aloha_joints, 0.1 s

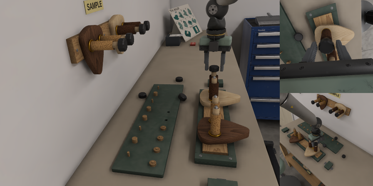R joints 24 13 1 124 0 43 77, 400 -159 155, 0 0 -100, -98 18 0, 47. Torso joints 585. Base. Camera 430 763 482, 27 -87 -42, -96 -26 -9
[0.426, 0.224, 0.011, 2.172, -0.005, 0.744, 1.343, 0.42, 0.585, 0.000, 0.000, 0.000]

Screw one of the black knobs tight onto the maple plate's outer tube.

[0.488, 0.225, 0.079, 2.172, -0.026, 0.744, 0.884, 0.42, 0.585, 0.000, 0.000, 0.000]
